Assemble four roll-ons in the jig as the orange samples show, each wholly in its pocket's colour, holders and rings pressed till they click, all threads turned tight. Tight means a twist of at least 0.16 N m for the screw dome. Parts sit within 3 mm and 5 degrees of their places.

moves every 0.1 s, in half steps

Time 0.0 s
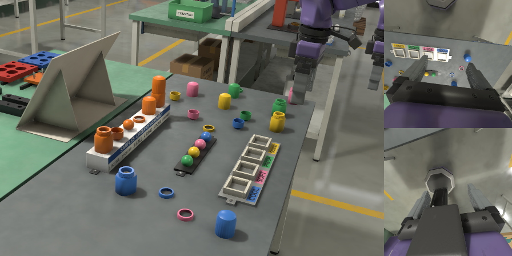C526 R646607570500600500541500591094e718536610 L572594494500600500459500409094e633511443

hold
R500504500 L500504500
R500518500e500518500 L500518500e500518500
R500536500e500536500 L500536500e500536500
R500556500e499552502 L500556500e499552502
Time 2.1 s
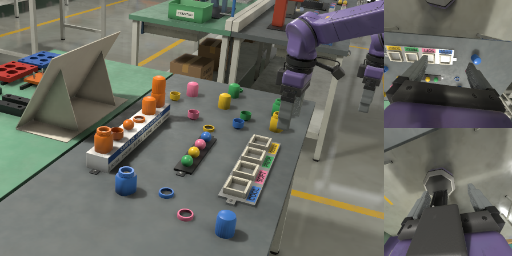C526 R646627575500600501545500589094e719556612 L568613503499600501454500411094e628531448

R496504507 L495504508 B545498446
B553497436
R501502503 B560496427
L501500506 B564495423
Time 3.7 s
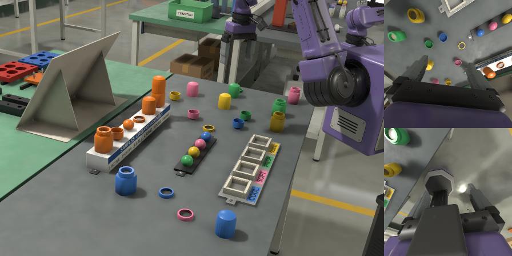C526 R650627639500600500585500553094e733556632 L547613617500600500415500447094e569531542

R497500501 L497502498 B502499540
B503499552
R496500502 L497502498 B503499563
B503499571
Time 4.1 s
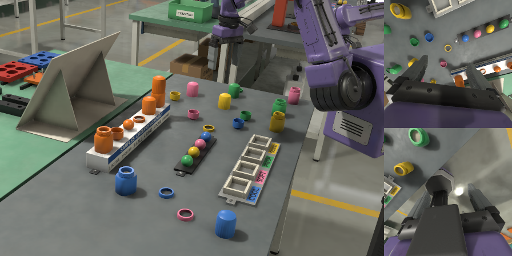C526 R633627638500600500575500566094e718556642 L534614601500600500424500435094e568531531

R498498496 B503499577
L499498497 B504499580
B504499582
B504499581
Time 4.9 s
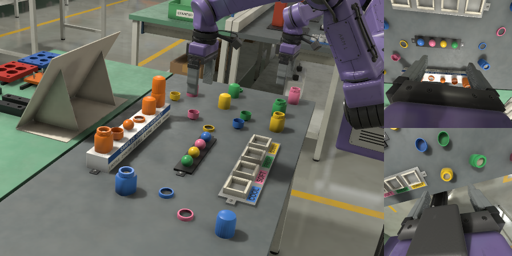C526 R590627620500600500541500591094e665555660 L515614545500600500458500409094e575531496

B503499545
B503499532
R501500503 L501500503 B501499519
L501500503
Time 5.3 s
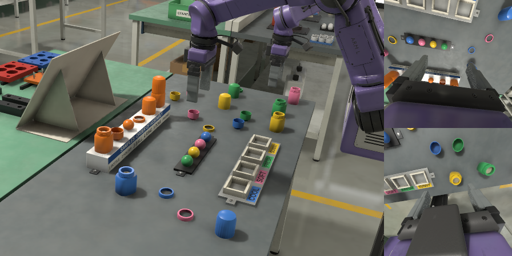C526 R583627615500600500534500594094e651555661 L515614534500600500466500406094e579531488

R503500502 L502498504
hold
hold
hold
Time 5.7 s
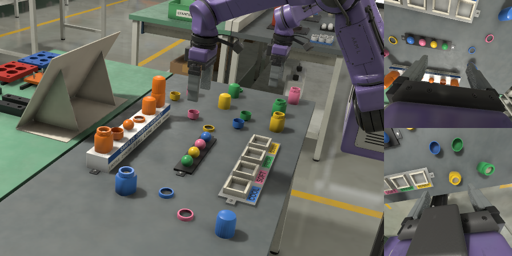C526 R583627616500600500534500594094e652556661 L515614535500600500466500406094e579531489

hold
hold
hold
hold
R510516525500480500471 L479516484500506500480 B500500500
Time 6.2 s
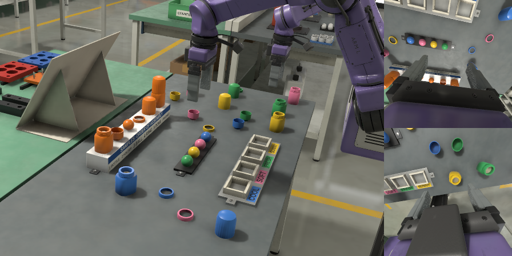C526 R583627616500600500534500594094e652556661 L515614535500600500466500406094e579531489

R523532553500458500500 L458534466500512500500
R536552585500434500500 L434556448500518500500
R544564605500418500500 L420568436500522500500
R547572616501408498500 L411574431500526500500
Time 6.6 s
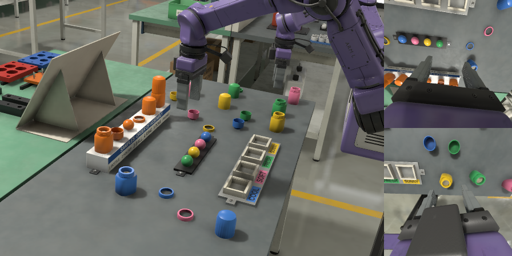C526 R588633626499600500506500600065e660568667 L506620529500600500458500409074e572535486

R550574618501402498500 L407576426500526500500
R549574612503400499500 L407578423500528500500
R545572603503402499500 L405580422499528502500
R537568583503410499500 L407580423499528502500
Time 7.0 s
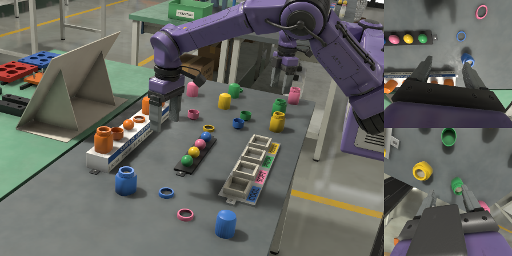C526 R595645644499600499454500589065e675593670 L492633517501600500445501416074e561546482

R529562562503424499500 L407578426499528502500
R518550538501450498500 L411578428499528502500
R510534518501472498500 L419576434502526501500
R505518508 L435570446501524503500
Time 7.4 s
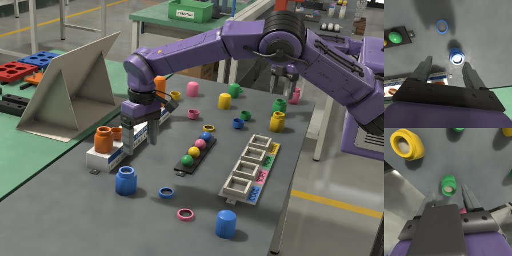C526 R599653652500600499428500570065e681605667 L479643507501600500434500425074e551560480

R501508503 L452562460499520502500
L472546477499514502500
L485532490
hold
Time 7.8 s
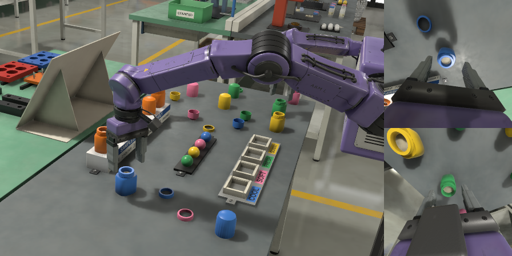C526 R599654652500600500426500568065e681605667 L471653501501600500427500432074e547569480

hold
L500502500
hold
hold
R503530502502502501500
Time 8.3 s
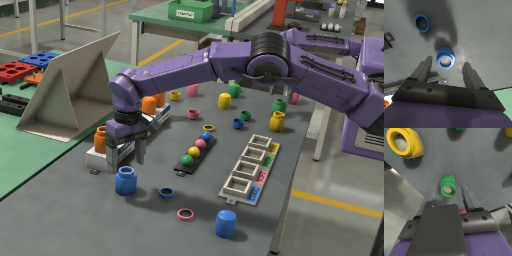C526 R599654652500600500426500568065e681605667 L471654501500600500426500432074e547570480

R508560503502504501500
R509578504
R505572503
R503548502
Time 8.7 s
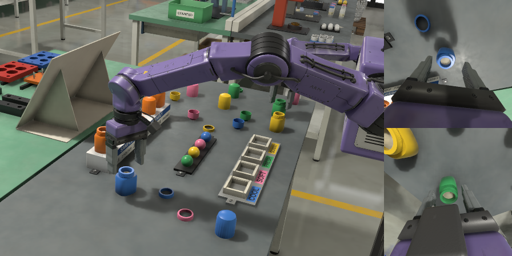C526 R600663653500600500428500569065e683608666 L471654501500600500426500432074e547570480

hold
hold
hold
hold
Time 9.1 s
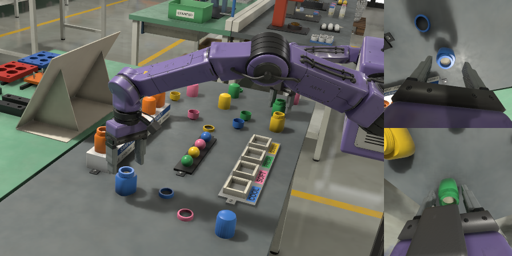C526 R600667653500600500428500569065e683609666 L471654501500600500426500432074e547570480

R500500500500500500470
hold
hold
hold
R498482499
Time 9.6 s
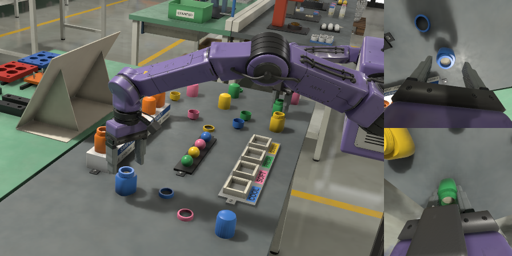C526 R600667653500600500428500569041e683609666 L471654501500600500426500432074e547570480

R499452497500500500493
R494416484500498500504
R488390466500496500500
R476390437500492500500
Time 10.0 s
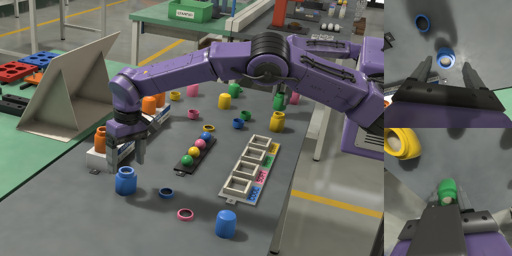C526 R599660652499600500427499569041e682605667 L471654501500600500426500432074e547570480

R464410408500488500500
R455440385500486500500
R450470370498484499500
R448490362498484499500
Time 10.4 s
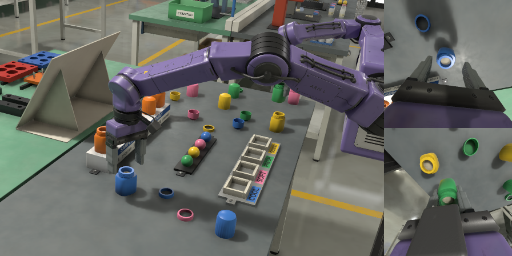C526 R593645636500600501423499563041e669583670 L471654501500600500426500432074e547570480

R447502357497482501500e354372468
R447506354497482501500e348398455
R447506354497482501500e349422443
R447506354497484501500e352438431
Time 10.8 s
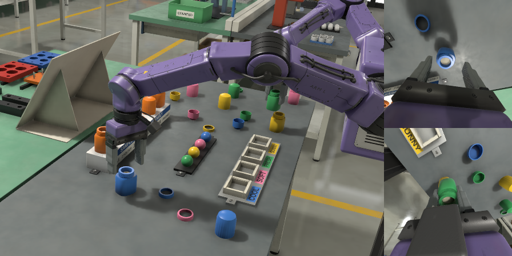C526 R584646614501600502417500556041e645563664 L471654501500600500426500432074e547570480

R447504354497484501500e358452421
R447504354496484502500e366468413
R448504355496484502500
R448506355496482502500
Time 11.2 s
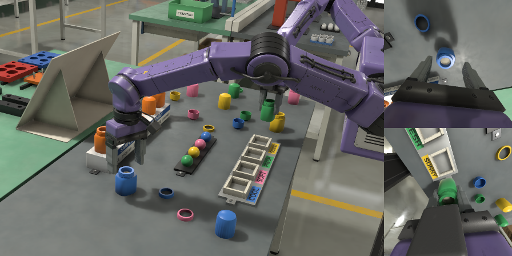C526 R576646591500600501413500549041e622556651 L471654501500600500426500432074e547570480

R448508355497484501500e390496394 L502500501
R448512359497484501500e400508393
R450518368499484502500e410520397
R458528387499484502500
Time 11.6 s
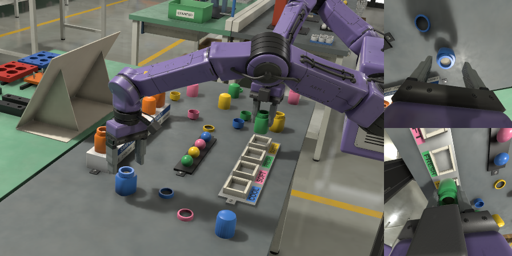C526 R568648569501600501409500541041e606556634 L471654501500600500426500432074e547570480

R469542416499486502500
R480544447499490502500
R488538474
R495526490
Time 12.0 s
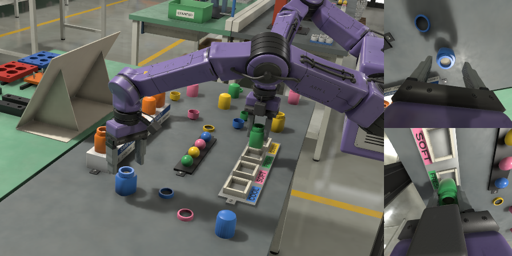C526 R564654558500600501406500535041e598561624 L471654501500600500426500432074e547570480

R497514498499498502500
hold
hold
hold
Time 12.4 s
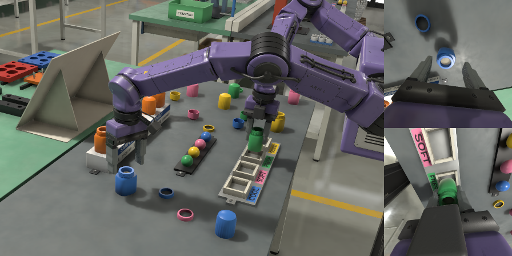C526 R563656558500600501406500534041e597561624 L471654501500600500426500432074e547570480

R501516503 L501508506
R502532504 L501520513
R504544505 L503542514
R502542504e487526501 L501558510
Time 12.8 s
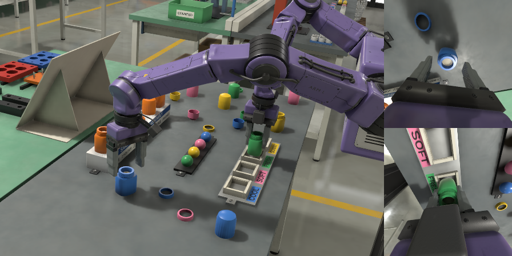C526 R564660558500600501406500534041e596563623 L471657502500600500426500432074e546571481

R501534503e489524502 L502566504
R500526500e492520502 L500558500502500501500
R500516500e496510500 L500540500
Re498506499
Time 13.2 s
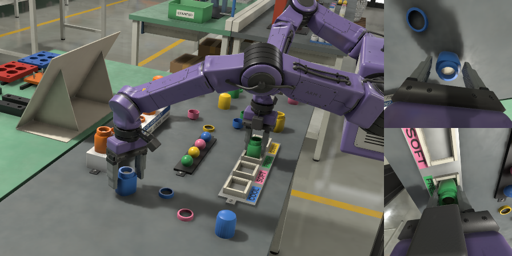C526 R564665559500600501406500534041e594566623 L471667503500600500426500432074e545576482

hold
hold
R500500500498498499520 L502498501500500500470
hold
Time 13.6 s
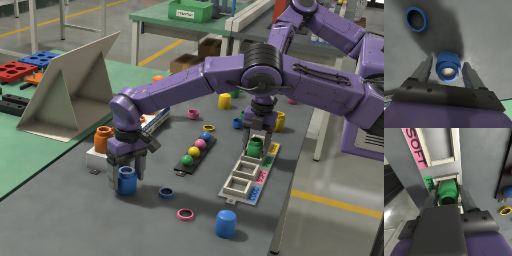C526 R564665559500600500406500534056e594567623 L471667503500600500426500432072e545577482

hold
R502500501500500500500 L500500500
R502496501 L503496499
R502470501 L518478502
R500438500 L540458504500500500494
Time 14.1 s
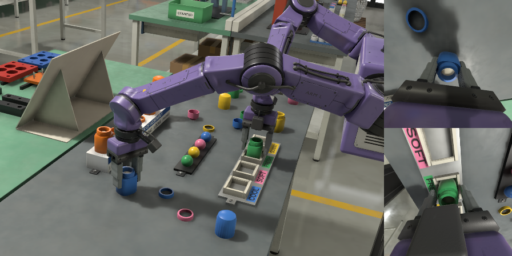C526 R564664559500600500406500533061e595566624 L472667503500600500426500432050e545575482

R500404507 L576450508500494500500e535404468
R503386518 L608452513500488500500e548390467
R504394550 L631462515500482500500
R503418580 L641470517499478497500
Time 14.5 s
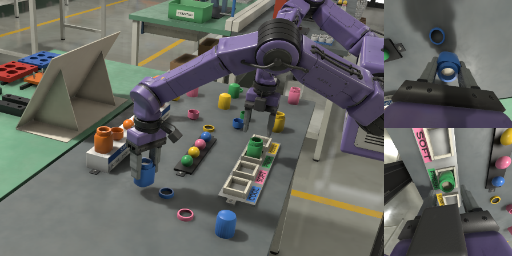C526 R564649561500600500406500533061e601558628 L486660504499600500430500429049e551559477

R502454611e562490588 L644476517499474497500
R503488628e563510595 L646480518499472497500
R504512634e563526595 L644480517499472497500
R503524635e564532589 L644480517499472497500
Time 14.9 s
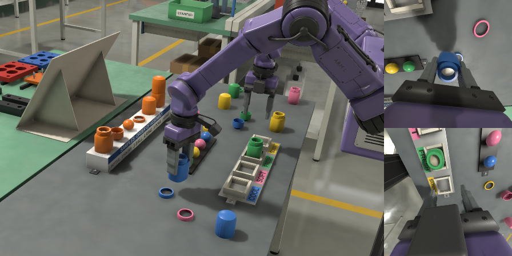C526 R564644580500600500406500533061e611558642 L508656507499600500441500420049e562544477

R504530634e566536583 L645480515499472497500
R504532634e567538577 L643480514498472499500
R505532636e569538570 L638484515500472500500
R505532636e570540564 L629490514500472500500
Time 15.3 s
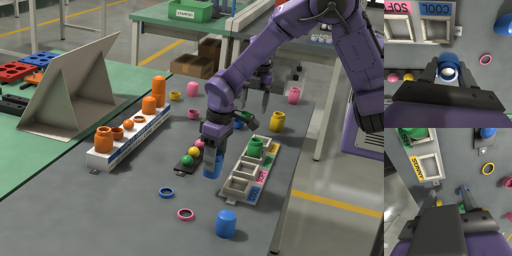C526 R565648601500600499406500533061e622564655 L531653510499600500453500412049e576533480

R503532635e570540557 L608502513501474498500
R503532633e567544551 L583512508499478497500
R501534627 L552518505499486497500
R503536616 L525518502
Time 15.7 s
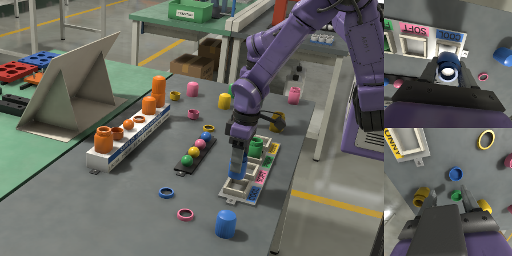C526 R565653619500600499406500533061e633571664 L545653511499600500464500407049e583529484

R502540596 L509514501
R504540572
R501534543
R501526520 L500500500
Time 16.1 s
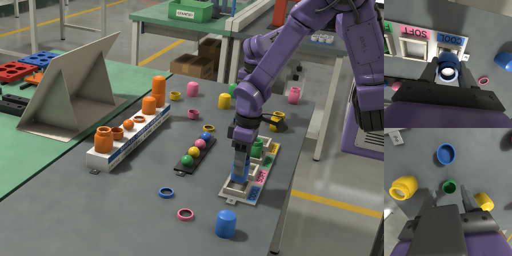C526 R566660635500600499406501533061e638575667 L547656511500600500466500406049e582529486

hold
R500506500
R500502500
hold
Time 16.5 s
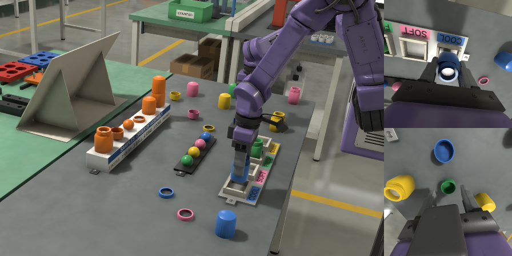C526 R566661636500600500406500533061e637576667 L547656511500600500466500406049e582529486

hold
L500516500500502500500
R500504500 L500534500500506500500
R501524498 L500546500
R499546497 L500544500
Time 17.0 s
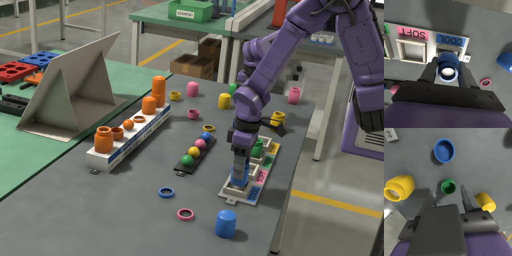C526 R566662636500600500406500533061e637576667 L547659511500600500464500407049e579531488

R499556497e483526501 L500536500
R500552500e486524500 L503528499
R502534501
R500518500502500501466 L503508499500500500520
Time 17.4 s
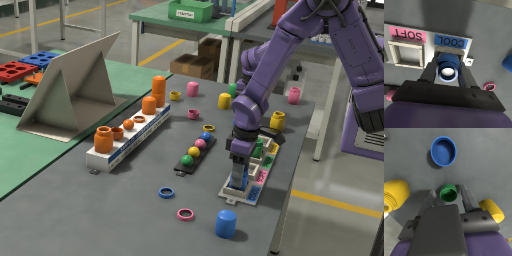C526 R566670636501600500406501533061e635580667 L547665511500600500463500407049e575534491

hold
L500500500500500500500
hold
R500496500 L500496500
